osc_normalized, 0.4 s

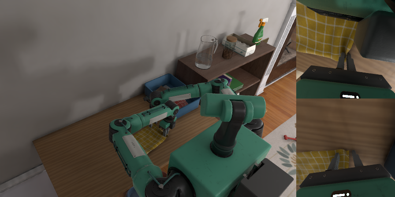R 603 -174 13, 0 5 -100, 19 -98 -5, 41. L 491 -181 15, -1 8 -100, 18 -98 -8, 8. Base. Camera -176 545 1158, 57 -49 -66, -62 -78 4

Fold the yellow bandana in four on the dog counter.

[0.000, 0.016, 0.003, 0.003, -0.004, -0.001, 0.46, 0.000, 0.000, 0.000, 0.000, 0.000, 0.000, 0.88, 0.000, 0.000, 0.000]
